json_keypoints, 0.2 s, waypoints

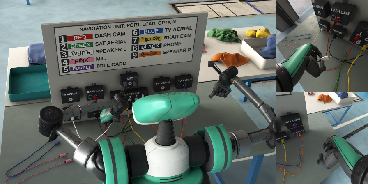R 458 -392 256, 12 40 -91, 62 -75 -25, 9, tips 18 30 106, 17 65 108, 7 43 74, -10 40 66, -22 39 59. L 486 116 159, 20 -33 -92, -47 -86 21, 1, tips 17 -34 106, 19 -56 107, 7 -45 63, -10 -43 56, -22 -42 51. Base. Camera -829 367 1272, 79 -23 -57, -25 -97 3
{"right": {"points": [443.7, -440.0, 364.7, 448.5, -380.7, 259.4, 466.6, -402.7, 252.0], "thumb": [17.6, 29.7, 106.3], "index": [17.5, 64.9, 107.8], "middle": [6.7, 43.4, 73.7], "ring": [-9.7, 40.1, 66.0], "little": [-21.5, 39.3, 59.4]}, "left": {"points": [462.1, 155.2, 270.0, 480.9, 106.7, 161.4, 490.8, 124.8, 157.1], "thumb": [17.1, -34.4, 106.2], "index": [18.7, -55.9, 107.4], "middle": [6.6, -45.1, 63.0], "ring": [-9.9, -43.3, 55.7], "little": [-22.2, -42.1, 51.0]}, "base": [0.0, 0.0, 0.000]}

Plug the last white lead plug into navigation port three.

{"right": {"points": [443.3, -439.9, 365.3, 447.9, -380.2, 260.2, 466.6, -402.8, 252.5], "thumb": [16.6, 29.0, 106.3], "index": [18.4, 64.9, 107.5], "middle": [6.7, 44.2, 73.0], "ring": [-9.8, 40.0, 65.3], "little": [-21.5, 38.8, 59.6]}, "left": {"points": [472.1, 50.1, 266.0, 499.3, -3.2, 161.5, 504.6, 15.2, 155.4], "thumb": [20.3, -54.5, 93.6], "index": [22.5, -38.6, 96.1], "middle": [6.6, -44.9, 62.6], "ring": [-10.0, -43.5, 55.5], "little": [-21.2, -41.1, 50.6]}}
